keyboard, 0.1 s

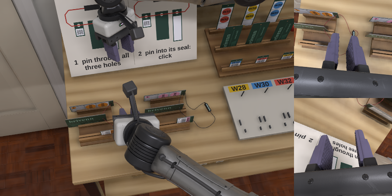R -56 732 518, 13 93 -35, -69 -16 -70, 40. L -34 761 345, -26 68 69, 96 20 18, 16. Base. Camera 884, 1 89 46, 100 -2 0

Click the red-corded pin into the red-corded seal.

L> r1
